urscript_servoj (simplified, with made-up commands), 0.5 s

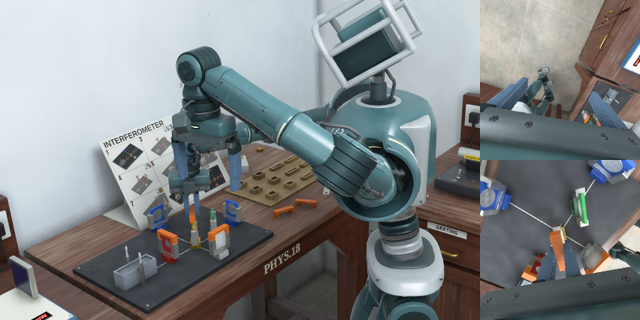R joints 67 32 -67 83 -111 97 126, 527 -179 974, 1 0 -100, -99 -17 0, 15. L joints 160 61 -127 94 -58 115 -89, 360 378 1329, 0 1 -100, 89 -46 0, 110. Torso joints 475. Base. Camera 137 1479 1824, 13 -91 -38, -99 -12 -7
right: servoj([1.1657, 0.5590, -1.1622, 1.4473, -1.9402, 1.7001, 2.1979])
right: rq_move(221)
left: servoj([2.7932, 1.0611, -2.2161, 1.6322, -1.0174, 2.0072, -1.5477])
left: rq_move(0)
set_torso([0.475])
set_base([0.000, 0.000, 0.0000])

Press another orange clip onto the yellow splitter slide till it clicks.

right: servoj([1.1468, 0.5558, -1.1713, 1.4355, -1.9544, 1.6752, 2.1907])
right: rq_move(255)
